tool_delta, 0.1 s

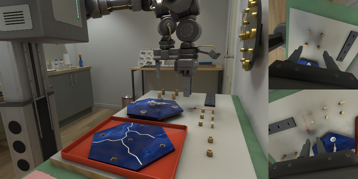R 183 153 579, -1 100 0, -48 0 -88, 21. L 143 116 745, 0 100 0, 90 0 -43, 70. Base. Camera 234, -1 22 97, 100 5 0

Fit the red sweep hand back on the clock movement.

R523483523500501500500 L500500500 B500500500
